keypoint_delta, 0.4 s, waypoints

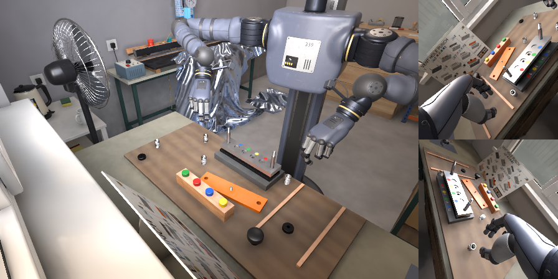R -19 471 836, 0 100 -3, -14 -3 -99, 29, tips 15 25 124, 24 69 125, 7 69 125, -10 40 66, -22 39 60. L 294 450 563, 0 100 0, 91 0 41, 28, tips 15 -25 125, 24 -69 126, 6 -69 126, -10 -40 66, -21 -39 59. Base. Camera 596, -1 57 82, 100 1 0

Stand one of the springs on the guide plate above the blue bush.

R501573501493500495505500503t500500500i500500500m500500500r500500500l500500500 L500500500504500501496500497t500500500i500500500m500500500r500500500l499500499 B500500500
